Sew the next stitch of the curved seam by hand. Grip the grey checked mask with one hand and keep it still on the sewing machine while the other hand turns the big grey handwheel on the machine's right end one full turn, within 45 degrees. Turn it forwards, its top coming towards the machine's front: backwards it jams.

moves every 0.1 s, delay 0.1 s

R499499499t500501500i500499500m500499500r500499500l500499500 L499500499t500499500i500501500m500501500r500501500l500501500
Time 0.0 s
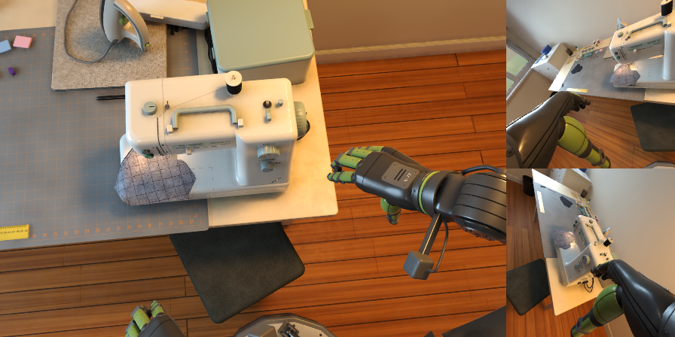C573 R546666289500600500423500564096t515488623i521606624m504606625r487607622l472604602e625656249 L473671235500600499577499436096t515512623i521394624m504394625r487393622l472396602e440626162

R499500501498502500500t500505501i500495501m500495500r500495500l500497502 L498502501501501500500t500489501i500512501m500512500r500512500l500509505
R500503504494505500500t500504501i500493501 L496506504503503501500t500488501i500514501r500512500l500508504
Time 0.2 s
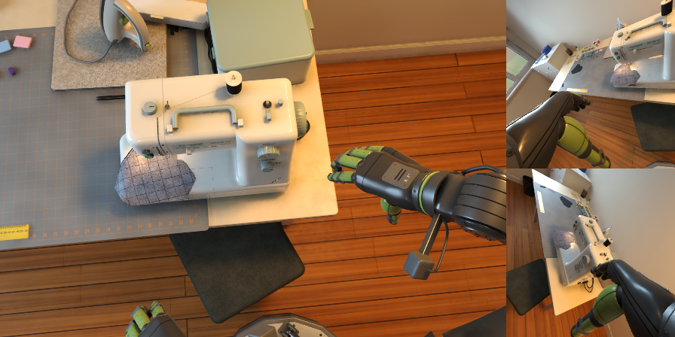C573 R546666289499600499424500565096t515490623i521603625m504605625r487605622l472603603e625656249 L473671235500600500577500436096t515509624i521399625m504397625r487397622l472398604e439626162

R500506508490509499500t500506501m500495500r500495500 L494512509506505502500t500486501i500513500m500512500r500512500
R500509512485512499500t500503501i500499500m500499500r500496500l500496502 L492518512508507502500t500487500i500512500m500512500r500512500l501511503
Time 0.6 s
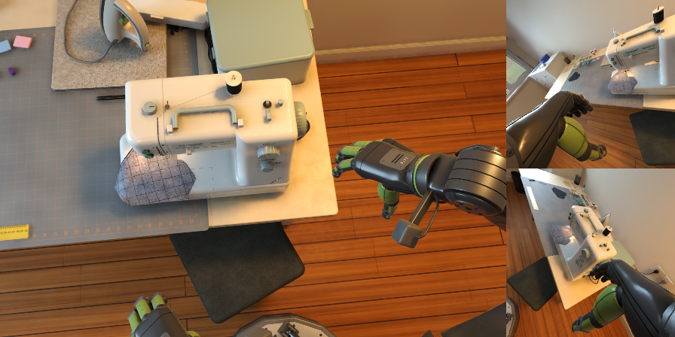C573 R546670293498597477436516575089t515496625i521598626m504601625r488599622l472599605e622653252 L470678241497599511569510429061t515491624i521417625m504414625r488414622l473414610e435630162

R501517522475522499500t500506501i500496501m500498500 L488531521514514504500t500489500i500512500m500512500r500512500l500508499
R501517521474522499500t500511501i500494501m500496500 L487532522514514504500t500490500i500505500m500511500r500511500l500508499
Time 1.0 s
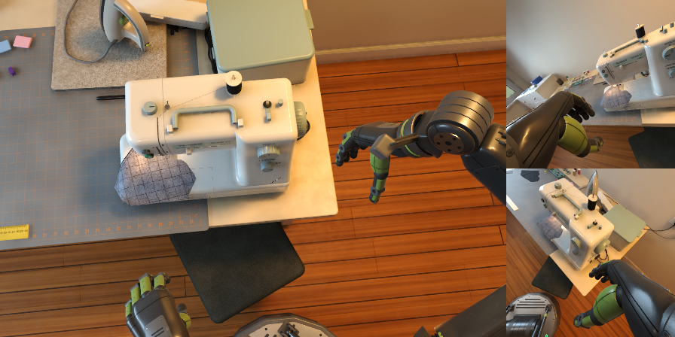C573 R547678301486582444462548579071t515508626i521591627m504597625r488599622l472598606e616650259 L464692251496595532552529420037t515479624i521426625m504427625r488427622l473425609e426642162

R501518520474522499500t500488498i500507499m500501500 L487531521515514504500i500501500m500501500r500502500
R500518520474522500500 L487531522514514504500t500493498i500504499m500504499
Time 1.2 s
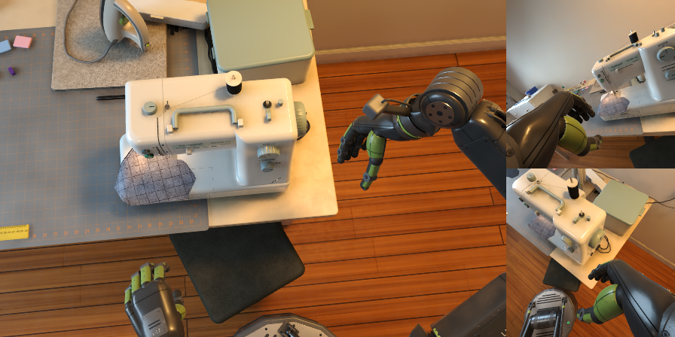C573 R547682305476569432475564573068t515510626i521591627m504596625r488599622l472598606e613651264 L462699257497591542543539419036t515479625i521428625m504428625r488428622l473426609e421650161

R500514516478518500500 L489526518512511504500t500499500i500501500m500501500
R500510510485512499500i500502499 L492517511509507503500t500494499i500504500m500502500
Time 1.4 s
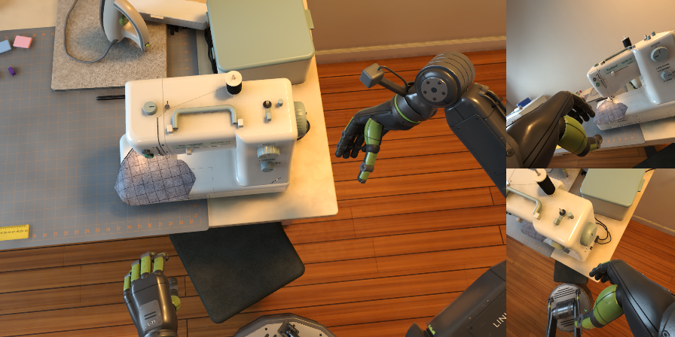C573 R546685309465556425485576564085t515498625i521598626m504598625r488599622l472598606e610653268 L460705261498587550534547419030t515475624i521430625m504430625r488429622l473427609e418659161

R500506505491508499500 L495510507506505502500t500502501i500499501m500499501
R500504504492507500500 L495509506505505501500i500499500m500499500
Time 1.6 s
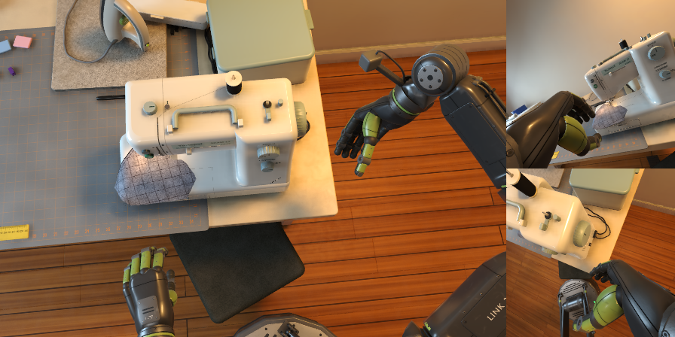C573 R546686311461551423490581558087t515496624i521598625m504598625r488599622l472598606e609654269 L459708263499584554530552420029t515474624i521431625m504430625r488429622l473427609e417663161

R500504505492507500500 L500509507505506501500e493538499
R500505506492507500500e496503504 L499509508505505501500e492572496
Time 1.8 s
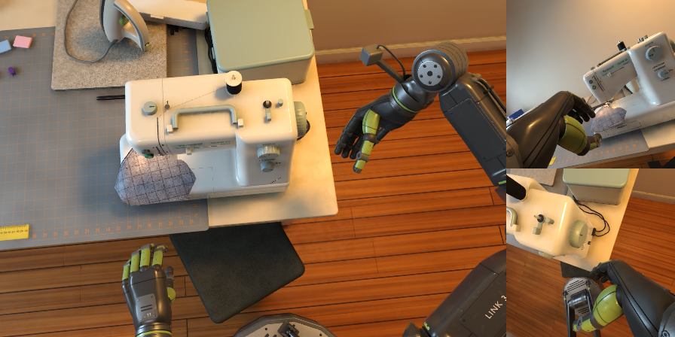C573 R546687312457546422492584553087t515496624i521598625m504598625r488599622l472598606e608655271 L459710265501582557526555420032t515477624i521430625m504429625r488429622l473427609e415670160

R500505505492507500500 L499508508505505501500e500595495
R499504504493506499500 L498507506505504501500e514601495
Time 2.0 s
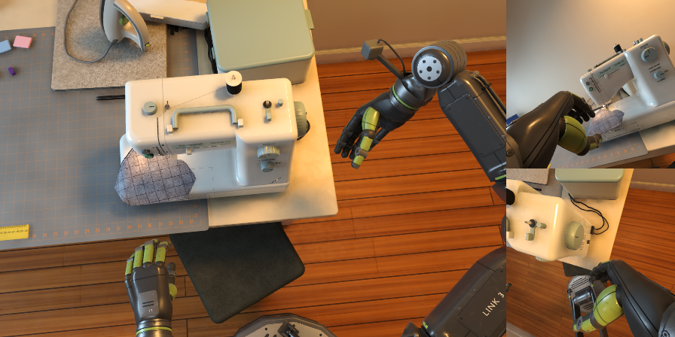C573 R546688313452541422495587549087t515496624i521598625m504598625r488599622l472598606e607655272 L459712267503580559523557421033t515477625i521429625m504429625r488429622l473427609e414689159

R499503503493505499500 L492508504504502501500e527596495
R500503503494506500500 L488509502504501501500e528572494
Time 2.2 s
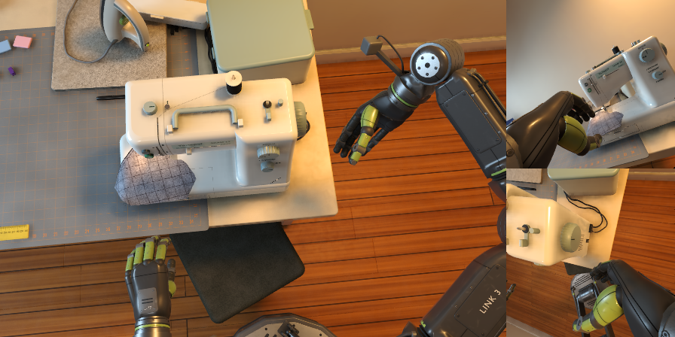C573 R546689314450538422497589545087t515496624i521598625m504598625r488599622l472598606e606656272 L459713268504579561521559422033t515477625i521429625m504429625r488429622l473427609e416700158

R501504503494506500500 L491509503504502501500e524547496
R500503503493505500500 L495507504504503502500e518530498
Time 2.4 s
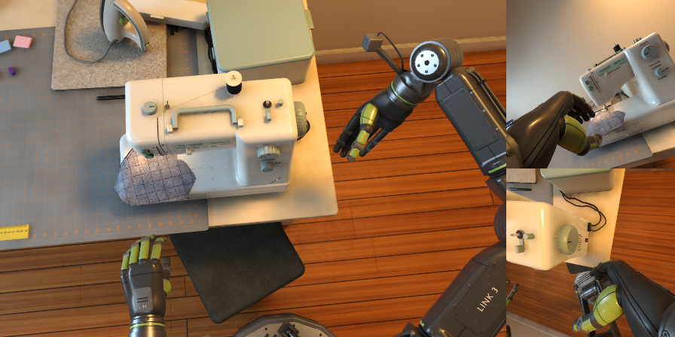C573 R545690315446533423499592540087t515496624i521598625m504598625r488599622l472598606e605657274 L456716269504577564519562424033t515477625i521429625m504429625r488429622l473427609e424720156

R500503503493505500500 L497507505504503501500e510516498
R499504503494506500500 L496507505504503501500e504507497
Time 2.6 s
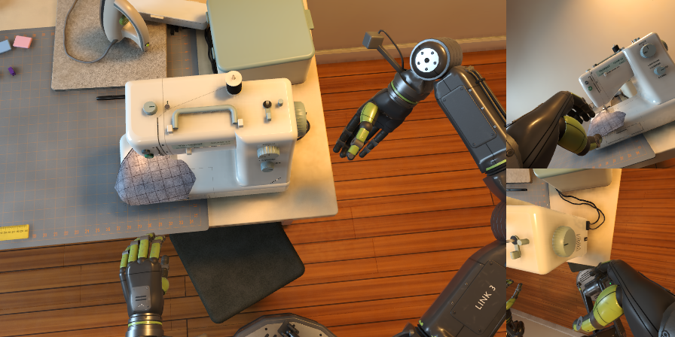C573 R545691316443529423501594535087t515496624i521598625m504598625r488599622l472598606e604658275 L455717271504575566517564425033t515477625i521429625m504429625r488429622l473427609e427724156

R499507507489510500500 L494513510506506502500e503506495
R498513512480516499500 L490523517510511503500e506510495
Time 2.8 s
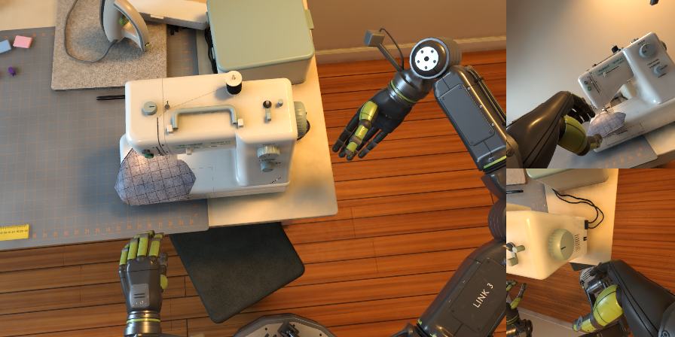C573 R545692318438523425503596528087t515496624i521598625m504598625r488599622l472598606e603659276 L454720273506573568513567427033t515477625i521429625m504429625r488429622l473427609e427725155

R497516515475520499500e488517514 L488530521513513504500e505508499
R497516515476520499500e490520512 L487529522513513504500e501499505
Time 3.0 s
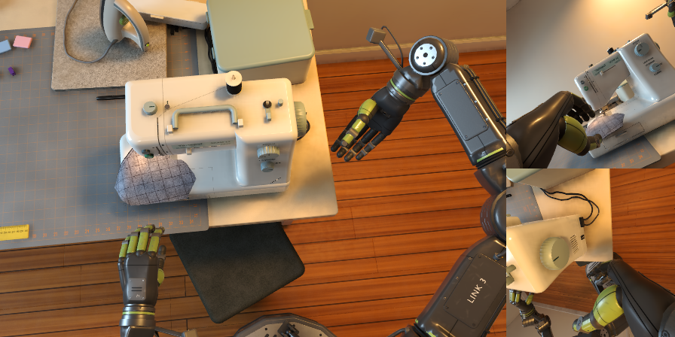C573 R544695322428511432507599509087t515496624i521598625m504598625r488599622l472598606e600662279 L451726278511567574504574433033t515477625i521429625m504429625r488429622l473427609e428727154

R498513512478518500500e493519509 L489525520512511503500
R497511510481516500500e494516507 L489520517511509503500
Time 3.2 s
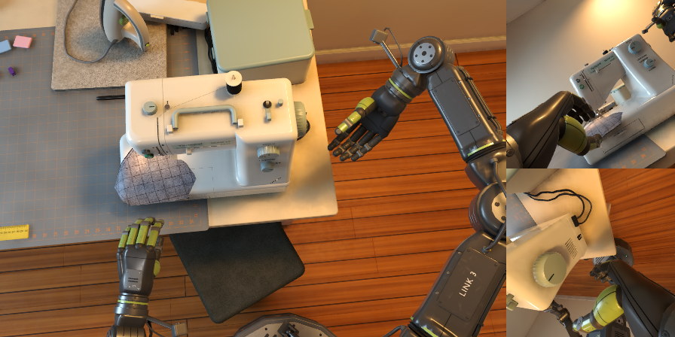C573 R543698325419500442507599491087t515496624i521598625m504598625r488599622l472598606e599666281 L449732283516560578497579439033t515477625i521429625m504429625r488429622l473427609e428725156

R498509507484514500500e497513505 L492516514509508502500
R498507506487511500500e497510503 L493513511508507502500
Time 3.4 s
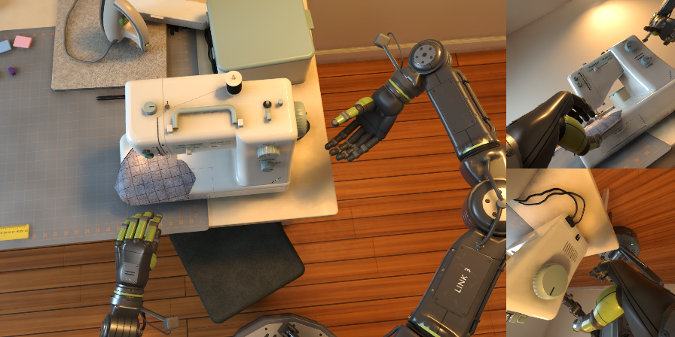C573 R543700327414495449506598481087t515496624i521598625m504598625r488599622l472598606e598668281 L447735286518557580492582444033t515477625i521429625m504429625r488429622l473427609e427723158

R498504504490508500500e497508503 L495510508506506502500
R498503502492506499500e498506501 L496507506504504501500
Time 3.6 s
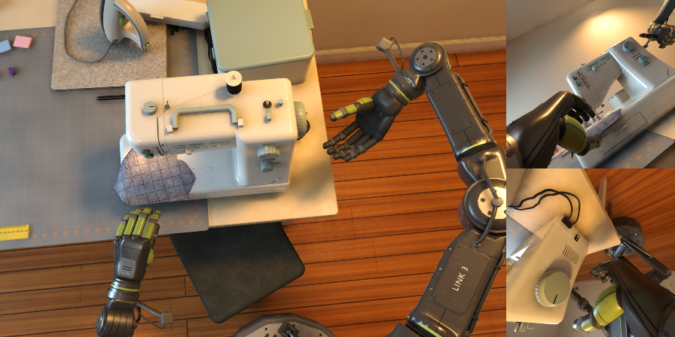C573 R542702330410490457503595470087t515496624i521598625m504598625r488599622l472598606e598671282 L446739288522552583488586450033t515477625i521429625m504429625r488429622l473427609e427719164

R499501500496504499500 L498503504503502500500
R500499499499502500500 L499500500501501500500
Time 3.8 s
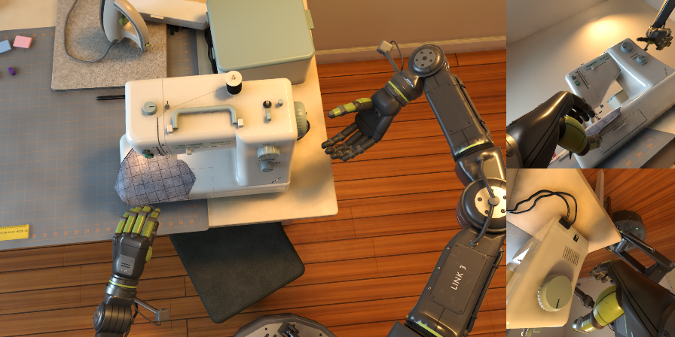C573 R542702330409489461503594466087t515496624i521598625m504598625r488599622l472598606e598672282 L445740290524550583487587452033t515477625i521429625m504429625r488429622l473427609e428718166

hold
L500498499
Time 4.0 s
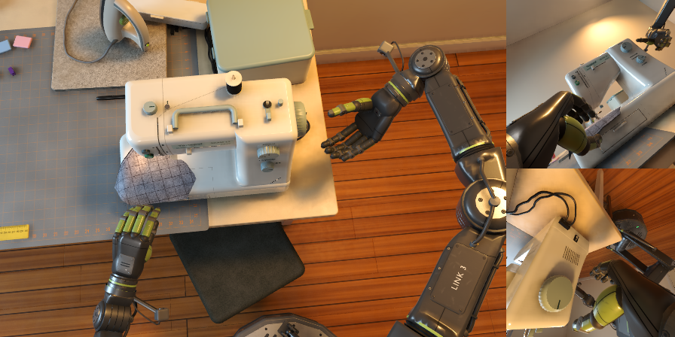C573 R542702330409489461503594466087t515496624i521598625m504598625r488599622l472598606e598672282 L445739290524550583487587452033t515477625i521429625m504429625r488429622l473427609e428718166

hold
hold
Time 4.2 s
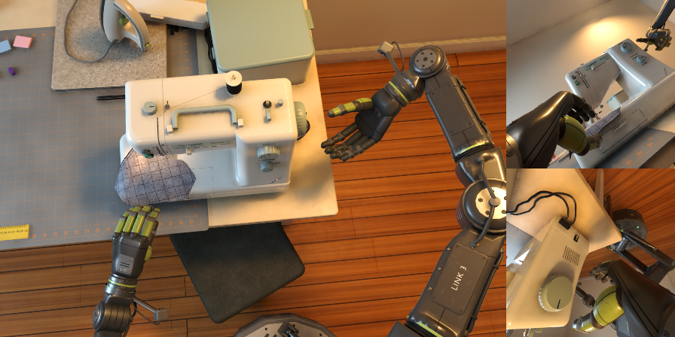C573 R542702330409489461503594466087t515496624i521598625m504598625r488599622l472598606e598672282 L445740290524550583487587452033t515477625i521429625m504429625r488429622l473427609e428718166

hold
R500498497 L501498498
R500497496 L501497497
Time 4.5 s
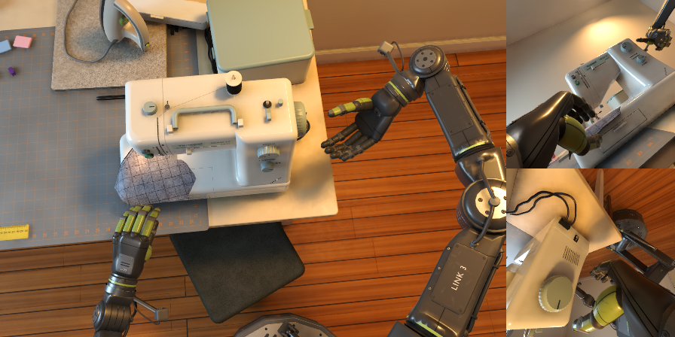C573 R542702330409489461503594466087t515496624i521598625m504598625r488599622l472598606e598672282 L445740290524550583487587452033t515477625i521429625m504429625r488429622l473427609e428718166

R501497496
hold
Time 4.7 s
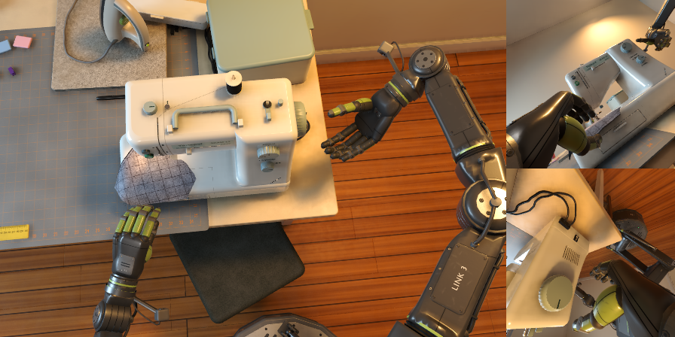C573 R542702330409489461503594466087t515496624i521598625m504598625r488599622l472598606e599672282 L446739289524550583487587452033t515477625i521429625m504429625r488429622l473427609e428718166

R500498497
hold
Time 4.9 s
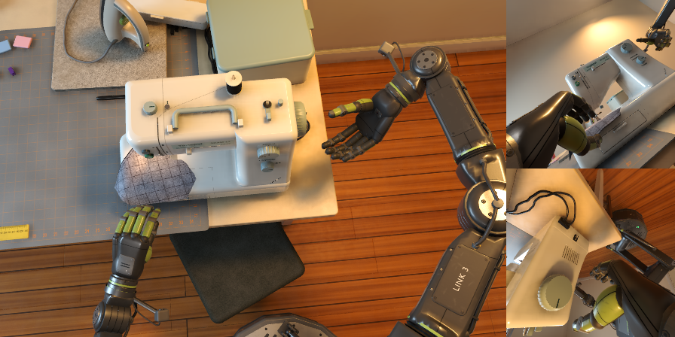C573 R542702330409489461503594466087t515496624i521598625m504598625r488599622l472598606e599673282 L446739289524550583487587452033t515477625i521429625m504429625r488429622l473427609e428718166

hold
R496499501500501500500 L500500502
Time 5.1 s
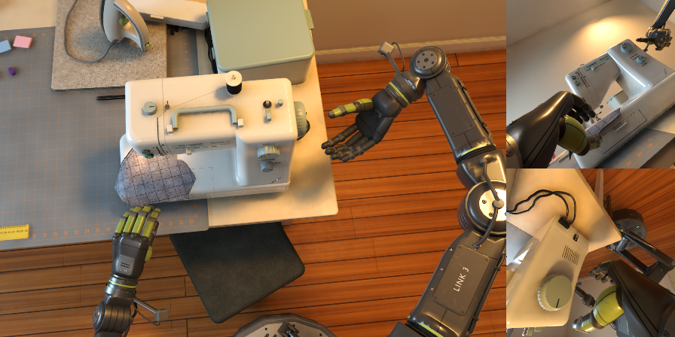C573 R542702330409489461503594466087t515496624i521598625m504598625r488599622l472598606e599673282 L446739289524550583487587452033t515477625i521429625m504429625r488429622l473427609e428718166

R491499506500503499500 L499503507
R485499509500505498500 L499506512e509495517
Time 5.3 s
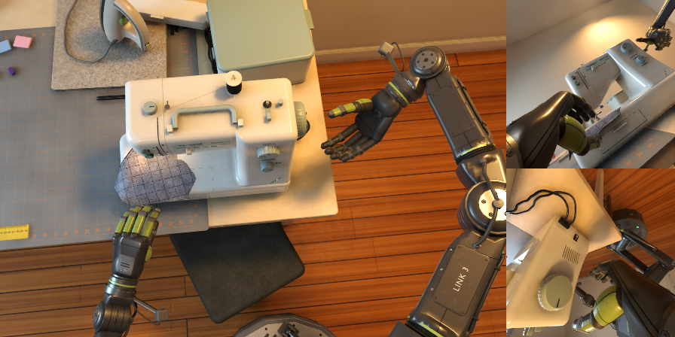C573 R541702331408489462502594466087t515496624i521598625m504598625r488599622l472598606e597672283 L445740290524550583487587452033t515477625i521429625m504429625r488429622l473427609e429718168

R482499510500506498500 L498507514500499501500e510493521
R481499508500506498500 L499505514e511493521
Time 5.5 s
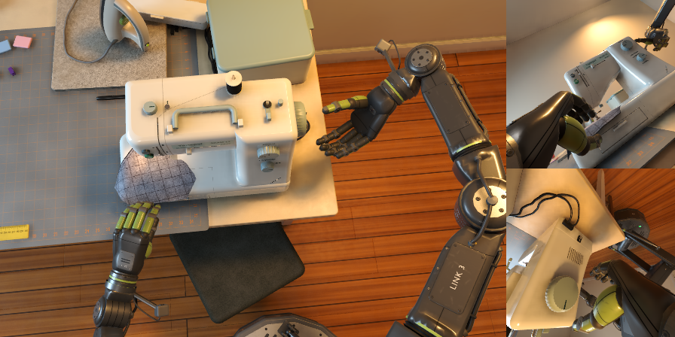C573 R537702333407490466503594466087t515496624i521598625m504598625r488599622l472598606e595671284 L445741293524550583487587452033t515477625i521429625m504429625r488429622l473427609e431716172

R481499505500506498500 L499504513
R482498501500505498500 L499503512
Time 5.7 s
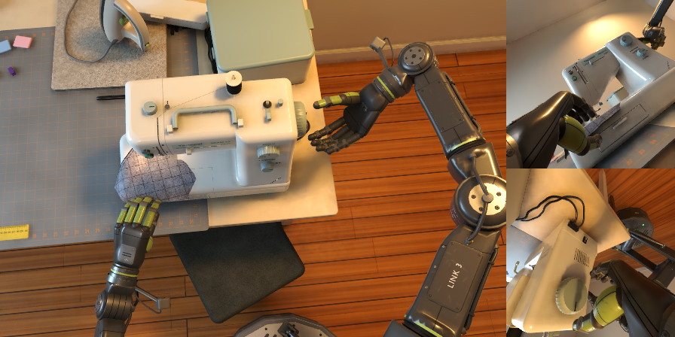C573 R533702336405491470502594466087t515496624i521598625m504598625r488599622l472598606e595671284 L445743297523550583486587452033t515477625i521429625m504429625r488429622l473427609e434715176

R485497499501504498500 L499501510500499500500
R490498498501503499500 L499499507
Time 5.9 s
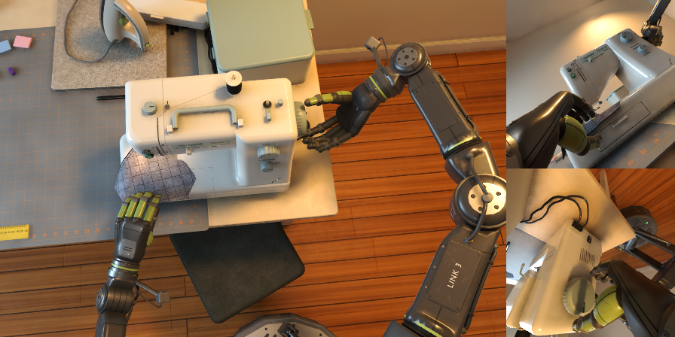C573 R529702336404493473503594465087t515496624i521598625m504598625r488599622l472598606e595671284 L444744299523550583487586452033t515477625i521429625m504429625r488429622l473427609e436715180

R493499498 L500499504
R496499498500501500500 L500499502
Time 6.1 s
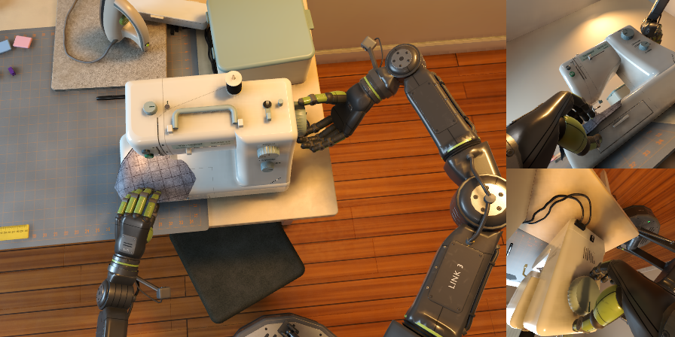C573 R527702336403493475502594466087t515496624i521598625m504598625r488599622l472598606e595671284 L444744301522550584487587452033t515477625i521429625m504429625r488429622l473427609e437714181

hold
hold
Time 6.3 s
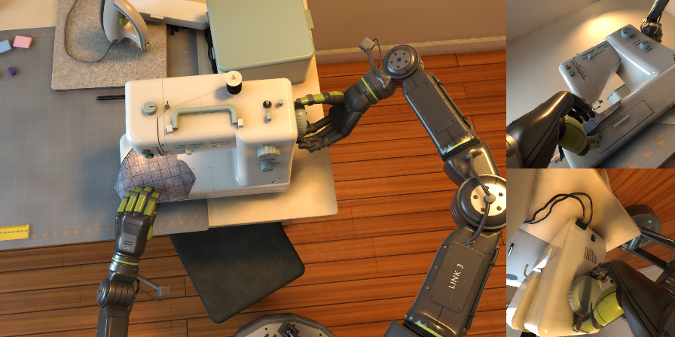C573 R526702336403493475502594466087t515496624i521598625m504598625r488599622l472598606e595671284 L444744302522550584487587452033t515477625i521429625m504429625r488429622l473427609e438714182

Rt500502500i500497500m500498500r500498500l500501499 L500497497t500497500i500502500m500502500r500503500l500502500
Rt500512500i500487500m500488500r500488500l501494503 L499496497t500494500i500504500m500505500r500505500l500505500
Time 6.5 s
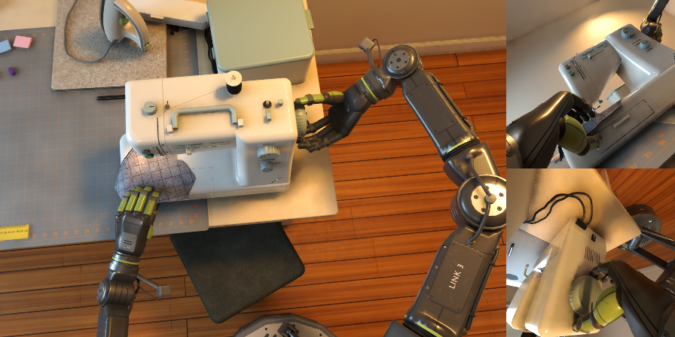C573 R526702336403493475502594466087t515496624i521598625m504598625r488598622l472598606e595671284 L444744302522550584487586452033t515477625i521429625m504429625r488429622l473427609e438714181

Ri500487500m500488500 L499496497i500504500r500505500
Rt500511500i500488500m500488500r500488500l501486503 L500496497t500495500i500504500m500505500r500505500l500505500
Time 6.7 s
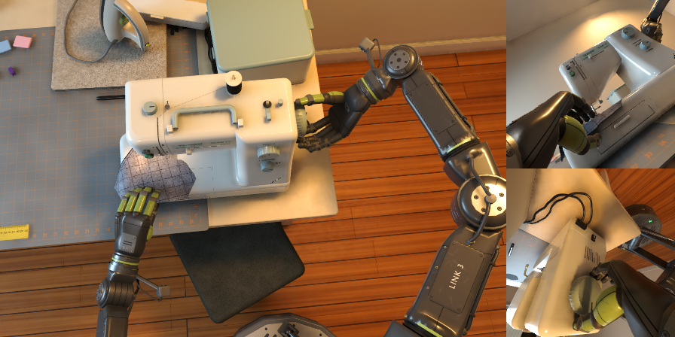C573 R526702336403494475502594466073t515503625i521590625m504591625r488591622l472596607e595671284 L444743301522550584487586451026t515473625i521432625m504432625r488432622l473430609e437714181

Ri500500501m500490500r500489500l500488502 L500496497t500495500i500504500m500505500r500505500l500505500
Ri500496500m500501500r500496500l500494500 L499496497i500504500m500505500r500505500l500505500
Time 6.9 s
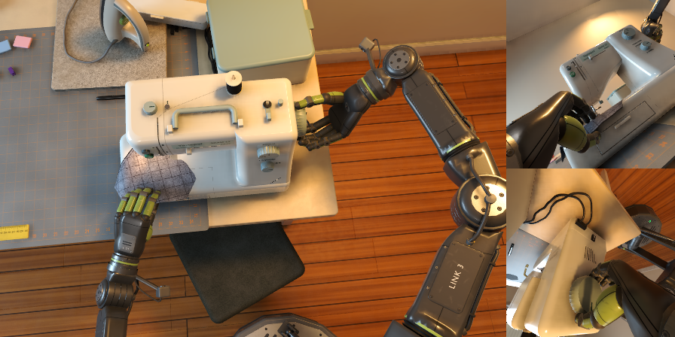C573 R526702336403494475502594466066t515506624i521588625m504585625r488585622l473586609e595671284 L444743301522550584487586451021t515470625i521434625m504435625r488435622l473433609e436714180

Rt500511500i500493500m500501500 L500496497t500495500i500505500m500505500r500505500l500505500
Rt501516499i500490499m500499499 L500496498t500495500i500505500m500505500r500505500l500505500
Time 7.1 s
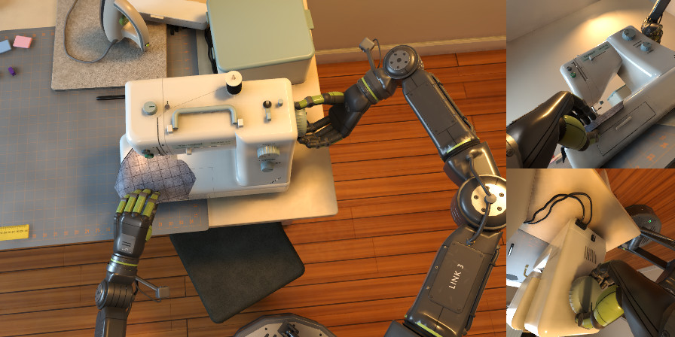C573 R526702336403494475502594466066t515506625i521588625m504586626r488581622l473583609e595671284 L444742301522550584487586452015t515468625i521437625m504438625r488438622l473436609e436714180

Rm500497499 L500495498t500495500i500505500m500505500r500505500l500505500
Rt501516499i499488500m500495499r500498500l500498500 L500495497t500495500i500505500m500505500r500505500l500505500
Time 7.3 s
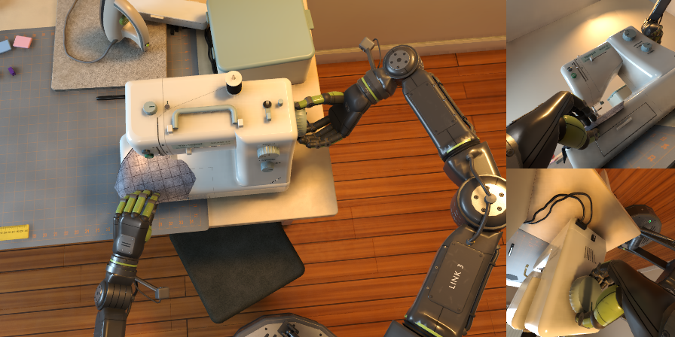C573 R526702336403494475502594466064t515508624i521588625m504586625r488582622l473584609e595671284 L444742300522550584487586451009t515465625i521440625m504441625r488441622l472439609e435714179

Lt500495500i500505500m500505500r500505500l500505500
Lt500495500i500505500m500505500r500506500l500505500
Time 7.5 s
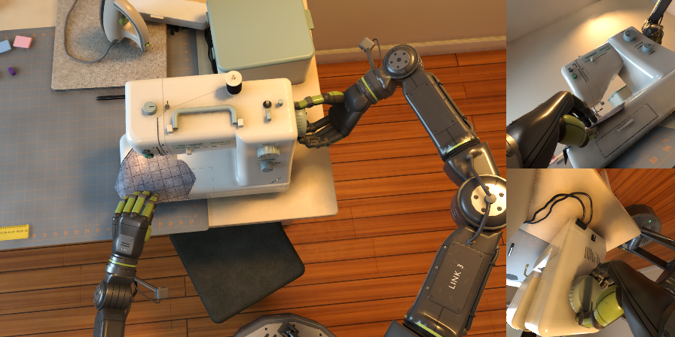C573 R526702336403494475502594466064t515508624i521588625m504586625r488581622l473583609e595671284 L444741300522550584487586452003t515462625i521443625m504444625r488444622l472442609e435713179

Lt500494500i500505500m500505500r500506500l500505500
Lt500494500i500506500m500506500r500506500l500506500
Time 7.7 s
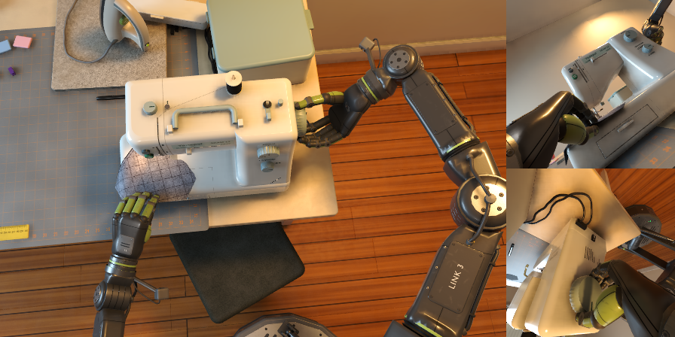C573 R526702336403494475503594466064t515508624i521587625m504585625r488580622l473582609e595671284 L444741300522550584487586452000t515460625i521445626m504447626r487448622l472446609e435713179

L500499499t500493499i500507499m500506499
Lt500494499i500504499m500502499
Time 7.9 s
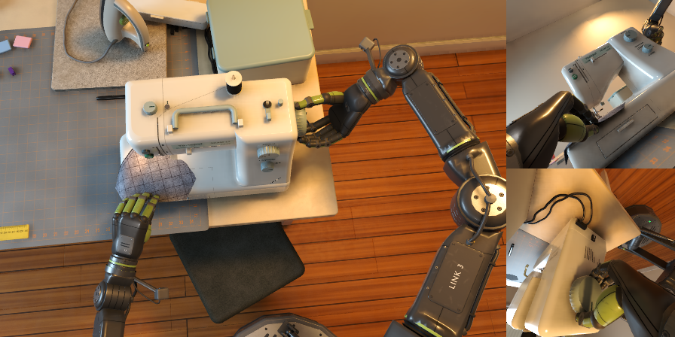C573 R526702336403494475503594466064t515508624i521587625m504585625r488580622l473582609e595671284 L444741300522550584487587452000t515460626i521446627m504449627r487451622l472449610e435713179

Lt500486496i499509497m500506498
hold
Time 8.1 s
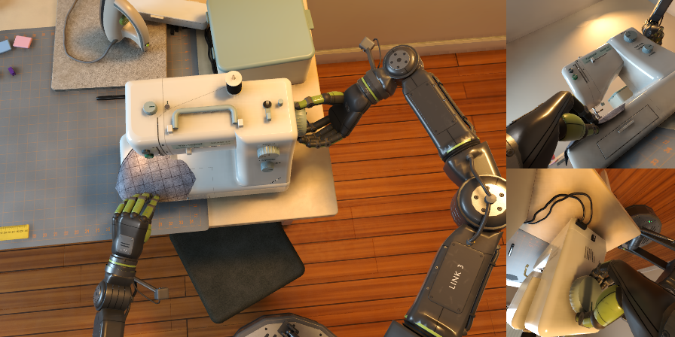C573 R526702336403494475503594466064t515508624i521587625m504585625r488580622l473582609e595671284 L444740300522550584487587452000t515460626i522448626m504449626r487452623l472451609e435713179

Lt501485495i499509497
hold
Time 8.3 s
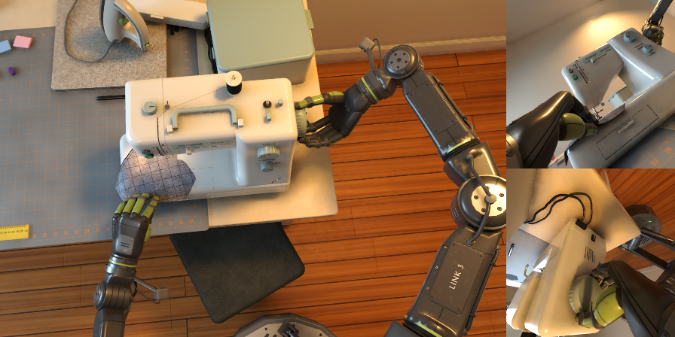C573 R526702336403494475503594466064t515508624i521587625m504585625r488580622l473582609e595671284 L444740300522550584487587452000t515460626i521448626m503450627r487452622l472451609e435713179

R500499498501500500500t501519498i500487499
R501498498509500501500t501524497i499484499m501494499 Li499508497
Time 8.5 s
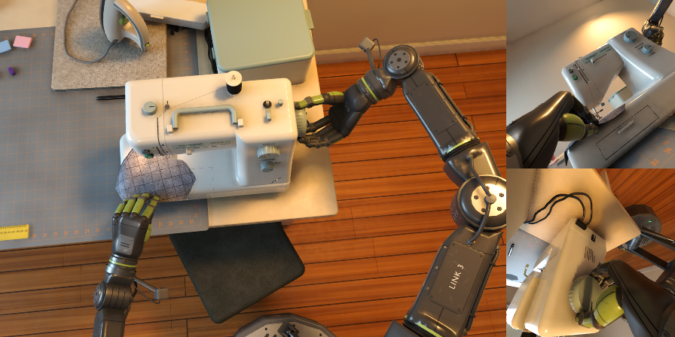C573 R526702336403494475503594467064t515508624i521587625m504585625r488580622l473582609e595671284 L444740300522550584487587452000t515460626i522448626m503450627r487452622l472451609e435713179

R501498498520500502500t501525497
R501497497533500503500m500494499 Lt501485496
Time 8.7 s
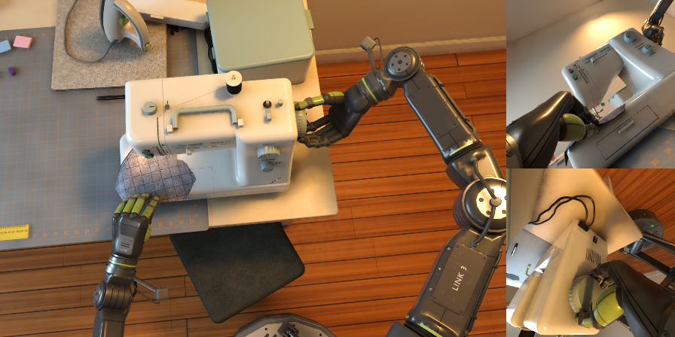C573 R526702336403495475502597475063t516508624i521587625m504585625r488580622l473582609e597671283 L444740300523550584487587452000t515461626i522449626m503450627r487452622l472451609e435713179

R501496497544500504500e533552477
R500495498550500505500
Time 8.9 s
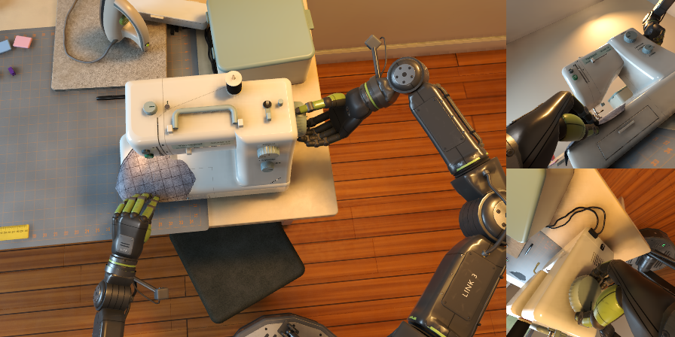C573 R526703336403500474500600501063t517508624i521587625m504585625r488580622l473582609e603678279 L444740300522550584487587452000t515461626i522449626m503450627r487453622l472451609e435713179

R501494498551500505500
R501494498551500505500
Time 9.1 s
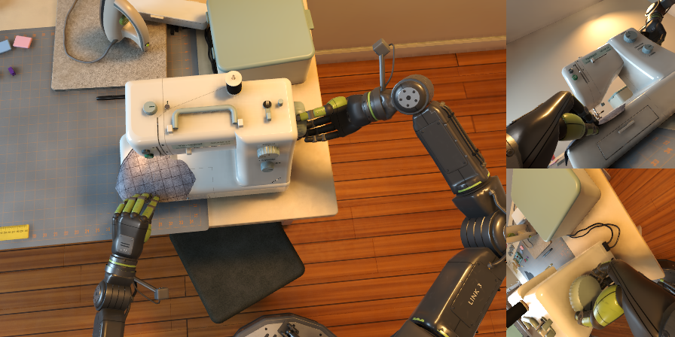C573 R526703336403508476496589545063t517510624i521589625m503586625r488580622l473582609e611695271 L444740300522550584487587452000t515460626i522449626m503450627r487453622l472451609e434713179

R501493497551500505500t498522497i500481499m501492499
R501493497551500505500
